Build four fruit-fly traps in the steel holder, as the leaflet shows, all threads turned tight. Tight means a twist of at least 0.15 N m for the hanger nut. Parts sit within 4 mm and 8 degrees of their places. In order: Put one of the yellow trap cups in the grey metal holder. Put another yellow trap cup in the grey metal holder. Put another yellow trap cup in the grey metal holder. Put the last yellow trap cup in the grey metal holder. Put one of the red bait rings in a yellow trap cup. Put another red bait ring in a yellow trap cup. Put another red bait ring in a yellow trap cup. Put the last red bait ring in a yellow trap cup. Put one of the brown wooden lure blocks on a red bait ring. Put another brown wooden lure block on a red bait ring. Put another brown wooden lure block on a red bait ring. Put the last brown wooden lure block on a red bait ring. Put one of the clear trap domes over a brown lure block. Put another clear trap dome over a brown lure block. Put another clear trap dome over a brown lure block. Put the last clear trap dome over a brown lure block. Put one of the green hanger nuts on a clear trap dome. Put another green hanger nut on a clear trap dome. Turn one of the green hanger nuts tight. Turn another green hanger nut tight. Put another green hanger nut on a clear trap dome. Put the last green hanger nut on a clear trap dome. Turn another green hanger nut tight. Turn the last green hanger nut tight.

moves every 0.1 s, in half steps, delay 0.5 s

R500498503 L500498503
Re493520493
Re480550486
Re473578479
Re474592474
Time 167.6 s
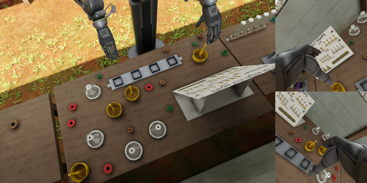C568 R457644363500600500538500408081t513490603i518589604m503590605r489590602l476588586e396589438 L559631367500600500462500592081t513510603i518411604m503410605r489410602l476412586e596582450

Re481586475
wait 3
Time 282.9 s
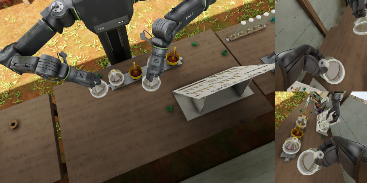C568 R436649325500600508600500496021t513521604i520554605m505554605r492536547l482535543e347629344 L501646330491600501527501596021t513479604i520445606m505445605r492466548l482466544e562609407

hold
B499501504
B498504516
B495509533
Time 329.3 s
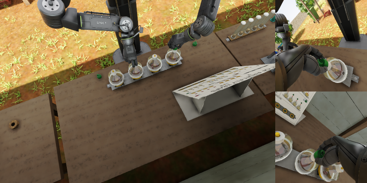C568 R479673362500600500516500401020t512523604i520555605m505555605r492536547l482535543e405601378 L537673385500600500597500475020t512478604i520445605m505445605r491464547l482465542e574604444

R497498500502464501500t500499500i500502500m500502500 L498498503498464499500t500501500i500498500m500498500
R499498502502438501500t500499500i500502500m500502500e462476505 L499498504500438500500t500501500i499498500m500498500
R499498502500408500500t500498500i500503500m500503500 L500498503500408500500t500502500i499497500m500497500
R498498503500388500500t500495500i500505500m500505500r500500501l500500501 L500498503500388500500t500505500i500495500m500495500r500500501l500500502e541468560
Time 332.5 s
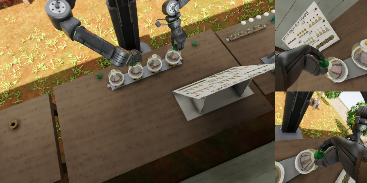C568 R479673362500600500554500584024t512520605i520557606m505557605r492534555l482532550e410604378 L538673385500600500445500583024t513480605i520444605m505443605r491467555l482467550e579600450

R499498502498622499500t503520493i498488496m500490496l501500498 L498498503502622501500t501482495i499512497m500508498r500500498l501499498
R500498503500606497500m500490497r500500498e477426501 L499498502499606502500m500508498r500500498e497442498
R500498503499586494500r500500498l500500498 L501498498498586503500r500500498l500500498e488446482
R500498503501568496500e528418498 L502498497496568502500t501481494r500500498l500500498e486462478
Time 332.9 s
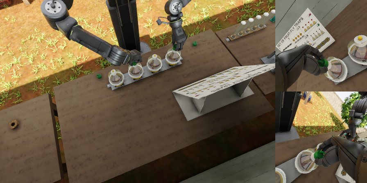C568 R479673362499600499575501566021t512522604i520555606m505555605r492534554l482533549e402602379 L537673384500600501470500596020t513477604i520444605m505445604r491466554l482467549e582598455

R499498504502560497500m499491497r500500498l500500498e516458499 L503498495497560500500e494500491
R501500508503564500500e480526503 L501498496497566500500i498510497r500499498l500500498e510554510
R501500506501586498500 L497498500500586500500
R500498500498608499500r500501498l500501499 L497498505500606503500
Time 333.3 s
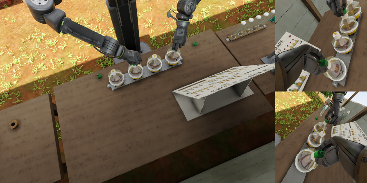C568 R479673361499600499600501499019t512523604i520555605m506554605r492533551l483533546e396591380 L537673385501600502541498591019t513478604i521446605m505446604r491466551l482466546e583589457

R499498492497624498500 L497498505500622503500
R499498492497630498500e539560493 L496498502499628504500r500499499l500499499
R499498494497624498500e564532486 L496498502499622504500e448532424
R500498500497608498500e578504484 L498498503500606503500
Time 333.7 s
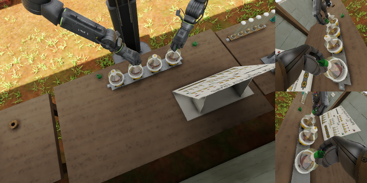C568 R479673362499600501595502469019t512523604i520555605m505554605r492533550l482533545e395590380 L538673384502600501568499573019t513478604i520445605m505446605r492466549l482466544e583593457

R499498502497572500500r499501499l500501499 L498498503499570502500
L498498503500536500500
hold
Lr500499499l500499500
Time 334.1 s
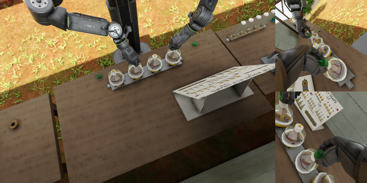C568 R479673362500600501546501411019t512523604i520555605m505554605r492534548l482534544e397601380 L537673384501600500600499506019t513478604i520445605m505446605r492465548l482466543e578604450

hold
Rt503519494r500501500 Lm500506498
R499498502500498500500t502509498i499495499m500496499 L498496503500498500500t501491498i499505499m500503499
R499498502500494500500t500499500i500501500m500501500r500499500 L499496504500494500500t500501500i500499500m499500500r500501501l500501500
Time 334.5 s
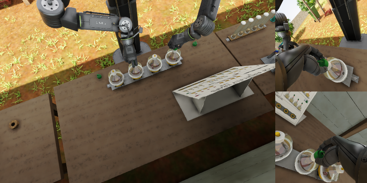C568 R479673361500600500517500401019t512523604i520555605m505554605r491535547l482535543e405601378 L537673384500600500597500476019t513478604i520445605m505446605r492465548l482466543e574604444

R499498502498480499500r500499500 L499496504500480500500m500499500
R498498503498460499500t500499500i500502500m500502500e473486503 L499496504498460499500t500501500i500498500m500498500
R499498504500432500500t500499500i500502500m500502500 L499498504498432499500t500501500i500498500m500498500e533488543
R499498504500404500500t500497500i500503500m500503500 L499498502498404499500t500503500i500497500m500497500
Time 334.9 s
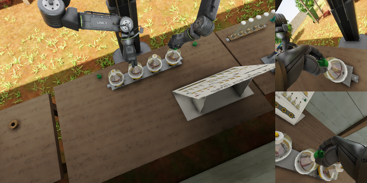C568 R479673361500600500516500401020t512522604i520555605m505554605r491536547l482535543e405601378 L537673384500600500597500475020t513478604i520445605m505446605r492464547l481465543e574604444

R498498503500384500500t500495500i500505500m500505500r500500502l500499502e453454511 L499498502500384500500t500505500i500495500m500495500r500500502l501501502e541468563
R498498503500376500500t500496500m500505500r500499505l500499504 L499498502500376500500m500495500r500502503l501501505
R498496503501386498500r500499504e496440502 L498498503499388502500t500502500r500501505e519436528
R500496500500410497500m501502500 L498496503498412503500l500500502
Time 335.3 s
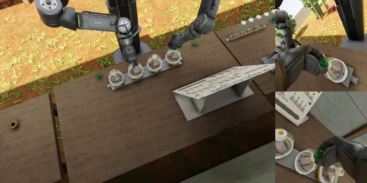C568 R479673362500600500536500407024t512520604i520557605m505557605r491535547l482535543e401599379 L537673385501600500600499495024t512480604i520443605m505443605r492465548l481466543e577603448

R500494497501432496500t501500500r500500502l501499503e537442496 L498496503497432505500r500500502l500500501
R501496496500446497500e534462497 L498498503498444503500r500500502l500500501e496460495
R501496496497450498500r500500502 L497498505499448502500
R503496500498442499500r500500502l500500501e470578501 L495498504500440500500r500500502l500500501
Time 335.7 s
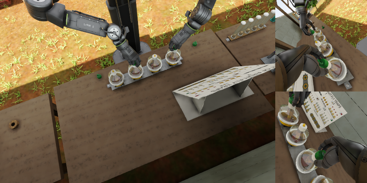C568 R479673363498600500587502450034t512516604i520562605m505562605r492534551l482533546e395590380 L538673385503600501581497559034t512484604i520438605m505438605r492466551l482467547e583596457

R499498504500418500500l500500501 L496498502500418500500l500500501
R495498504501394498500 L498498499498394499500
R495498504501378498500r500500501 L503496495496376499500l501500501e492562487
R498496503502374497500 L503494495494372498500
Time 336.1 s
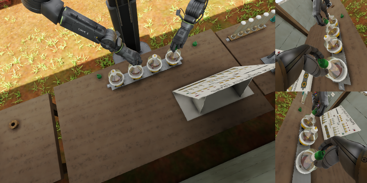C568 R480673361499600499599501488034t513516604i520562605m506563605r492534554l482532549e399584379 L537673385501600501551499586034t512484604i520438605m505438605r492466554l482467548e583588457

R501496506502380497500e590530487 L502494497494380498500
R499498504501398498500 L500496500496398499500e465520441
R499498504501434498500 L499498502498434499500
L498498503
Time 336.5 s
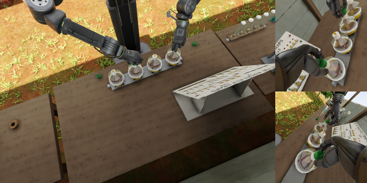C568 R479673361498600499593502537034t513516604i520562605m506563605r492534555l482532550e397600380 L537673385500600502504498600034t512484604i520438605m505438605r492466555l482467549e584597459

hold
hold
hold
hold
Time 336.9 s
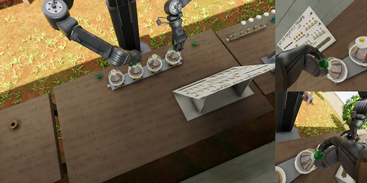C568 R479673362501600500554499584034t513516604i520562605m506563605r492533555l482532550e409604378 L537673384500600500444500583034t512484604i520438605m505438605r492466555l482467550e579602451

hold
R500500500499502502500t500503500i500496500m500496500 L502500501500502500500t500496500i500504500m500504500
R500500500499504502500t500504500i500495500m500495500 L502500501500506500500t500495500i500506500m500505500
R499498502499508502500t500504500i500495500m500495500 L502500501500508500500t500495500
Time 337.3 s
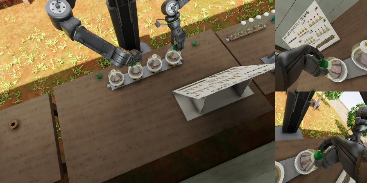C568 R479673362500600500552500586034t513516604i520562605m506563605r492533555l482532550e411604378 L537673385500600500442500582034t512484604i520438605m505438605r492466555l482467550e579602450

R499498502499510502500t500504500i500495500m500495500 L500500503500510500500t500495500i500506500m500505500
R498498503498522499500t500503500i500496500m500495500 L499500502498522499500t500496500m500504500
R499500502498540499500t500501500 L499500502499540502500t500497499i499502499m500501499
R499500502498572499500t501507499i499497499m500498499e442486506 L499500502500572500500t501489497i499505498m500503498r500500499l500500499e524480539
R499500502500602500500t502515496i499494498m499495497r500500498l500501498 L499500502500602500500t502481494i499508497m500506497r500500497l500500498
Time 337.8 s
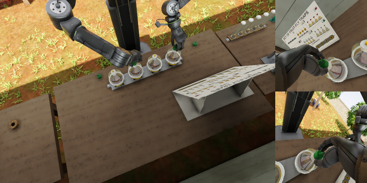C568 R479673362500600500553500585026t513519604i520558605m506558605r492533555l482532550e411604378 L538673384500600500444500583025t512480604i520443606m505442605r492466555l482467550e579602450

R499500502498622499500t503521494i498491497m499492496l501500498e426454512 L498500503500622500500t502480493i499510497m500507497e525450537
R499498502500628497500i499490497r500500497l501500498 L498498503499628502500i499511497m500508498l500500498
R500496503501608496500t503520494i498488497m500491497l501500498e480420503 L499498502498608503500t501481494r500500498l500500498e498448499
R502498504502582494500t503519494r500500498 L500498500498582503500r500500498e479422468
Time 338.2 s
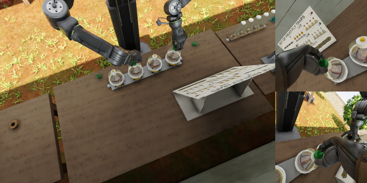C568 R479673361499600499570501571023t512520604i520555606m506555605r492533555l482532550e405603378 L538673384500600500463500593021t513479604i520444605m505445604r492466555l482467549e581600454

R500498503501562496500r500500498l500500498e536416498 L502498497497562500500r500500498l501499498e473432459
R499498504501554498500r500500498l500500498e523450499 L505498496498552499500
R500500507501554498500 L502498497498552499500i498511497r500500498l500499498e507536507
R500500507501572498500r500500498l500501498 L500498500498574499500
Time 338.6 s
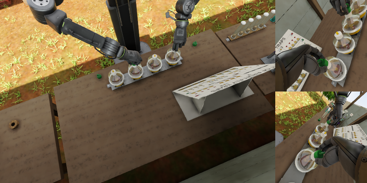C568 R479673361498600498599502510020t512522604i520555605m505554604r492533553l483533547e396594380 L537673385501600501532498595019t513477604i521444605m505445604r492466552l482467547e584591458

R499500502498598499500 L499498504500600500500
R499498494497622498500 L499498504500620503500r500499498l500499499
R500498490495632497500r500501499l500501499e525574496 L498498503499630504500
R500498493495628497500e554546489 L496498502499626504500
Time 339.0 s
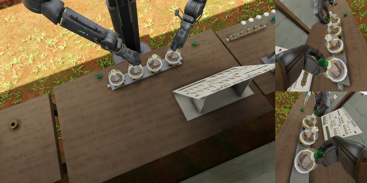C568 R479673362499600500596501472019t512522604i520554606m505554605r492533550l482533545e399584379 L538673384501600500565499576019t512477604i521445605m505446605r492466550l482466544e581585454

R500498497497616498500e571524486 L498498503499614504500
R499498502497582500500 L498498503500580503500t502481494r499499499
R498498503497546500500i499489496r500501499 L498498503500544500500
hold
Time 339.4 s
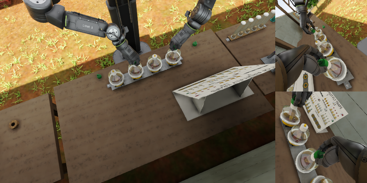C568 R479673362499600501565501424019t512522604i520554606m505554605r492533549l482534544e395598380 L538673384502600500596498528019t513477604i521445605m505446605r492466548l482465543e581601453

hold
hold
hold
R499498502502498501500t502512497i499493498m500495498r500501500 L499496504500496500500t501489497i499507498m500505498
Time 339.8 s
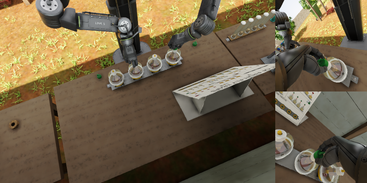C568 R479673361500600500519500402019t512522604i520555606m505554605r492534548l482535543e404601378 L537673384499600500597501477019t513477604i521445605m505446605r491465547l482464543e574604444

R499498502502490501500t500502500i500499500m500499500r500501500 L499496504501490498500t500498500i500501500m500501500e501492498
R499498502500472500500t500499500i500501500m500501500r500499500 L498496503501472498500t500501500i500499500m500499500
R499498502500450500500t500499500i500502500m500502500r500499500e468484504 L498496503500450500500t500501500i500498500m500498500
R498500503500420500500t500499500i500502500m500502500 L498498503500420500500t500501500i500498500m500498500
R498498503500394500500t500498500i500502500m500503500e447462509 L500498503498394499500t500502500i500497500m500498500e542474561
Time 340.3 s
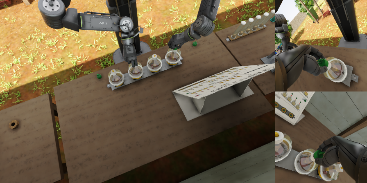C568 R479673361500600499516499401019t512522604i521554605m505554605r492535547l482535543e405602378 L537673385500600500597500475019t513477604i521445605m505446605r491465547l482464543e574604444

R498498503501380498500t500494500i500506500m500506500r500500502l500500501 L500498503498380499500t500505500i500495500m500495500r500500501l500501502
R497498505503376500500t500495500i499505500r500499503l501498502e485434504 L499498502497376500500i499496500m500495500r500501503l500501503e527434541
R498496503502392497500t500498500m500504500l500499504e507436500 L496498502498392503500r500501506l501502504
R500494497501414496500r500499505l500499503e527438497 L496496502497414505500l500501502
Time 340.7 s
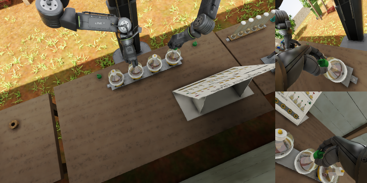C568 R479673361499600500541500409024t512520604i521557606m505556605r492535548l482535543e400599379 L537673385501600500600499501024t512479604i521442606m505443605r491465547l482464543e578602449

R502494494498432496500t501501500e522468496 L498496503498430503500l501502503e488436486
R502494494498438496500l500500501 L497496505499438502500r500500502e493468493
R501498498498428499500r499500502l500500503 L494498505500430503500r500500502l501501502
R499498504501410498500 L496498502499412502500
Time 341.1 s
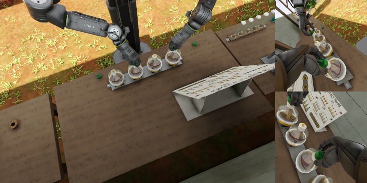C568 R479674363497600501586503449034t512515605i520562606m505561605r492534550l482534545e395590380 L538673385503600501581497558032t512484604i520438606m505439605r491465549l482465545e583593456

R498498506501394498500 L501496498496392499500r500500502l500500501
R498496506502380497500e546570493 L506494495494378498500e494566488
R499498504502376497500 L503494495494374498500e477546460
R499498504502382497500 L502494497496380499500
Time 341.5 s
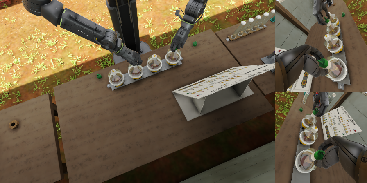C568 R479673361498600499600502494034t513516604i520562606m505562605r492533554l482533548e396590380 L537673385501600502546498589034t512484604i520438606m505438605r491466554l482468549e582586456

R499498504502402497500 L500496500497402498500e464520440
R499496504501438498500 L499498502498438499500
hold
L498498503
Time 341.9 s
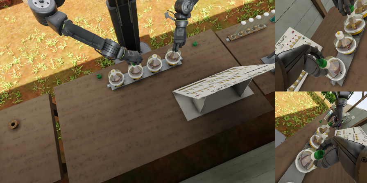C568 R479673361498600499588502548034t513516604i520562606m505562605r491533555l482533550e401602379 L537673385500600502492498600034t512484604i520438606m505438605r491466556l482468550e583598457

hold
hold
R500500500499502502500t500502500i500497500m500498500 L500500500501504498500t500498500i500503500m500501500
R500500500499506502500t500507500i500494500m500493500 L498500499501506498500t500493500i500506500m500507500
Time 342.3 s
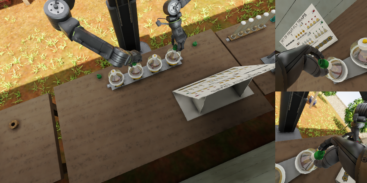C568 R479673362500600500553499585034t513516604i520562606m505562605r491533555l482533550e410605378 L537673384500600500444500583034t512484604i520438606m505438605r491466556l482468550e579601450

R499500502499508502500t500505500i500494500m500493500 L500500500500508500500t500490500m500510500
R499500502500512500500t500505500i500494500 L499500502500510500500t500496500i500506500m500505500
R499500504500524500500t499500500m500497500 L499500502500524500500t500501500i500503500m500502500
R499500504500542500500t501510498i499495499m500497499l501500499e466492503 L499500502500542500500t501491497i499505498m500504498r500500499
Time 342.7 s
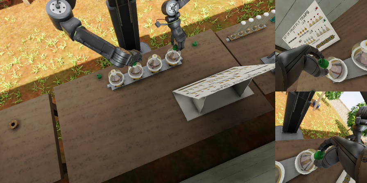C568 R479673362500600500552500586033t513517604i520562606m505562605r491533555l482533550e411605378 L537673385500600500443500582033t512484604i520438606m505438605r491466556l482468550e578600449

R499500502498576499500t502519494i499492497m499493497r500500498l501500498 L499500502500576500500t502479493i499509497m500508496r500500497l501499498e526476540
R499500502498606499500t504525491i499490496m499490495 L498500503500606500500
R499498502498622499500t504524491i499489496r500500497l501500498 L498498503502622501500
R499498502498624499500t504525491i498487496m500489496l500500498e455432505 L498500506502626501500t502478493i498511497m499509497r500500498l500500498
